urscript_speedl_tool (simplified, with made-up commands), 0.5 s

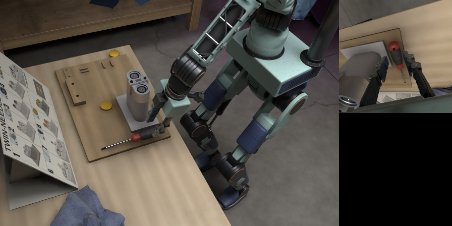R 45 974 754, -26 96 8, 41 19 -89, 42. Camera 1851, 7 77 64, 100 -9 0

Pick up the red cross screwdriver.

speedl(in_tool([-0.002, 0.004, 0.056, 0.00, 0.00, 0.00]), a=5)
rq_move(177)
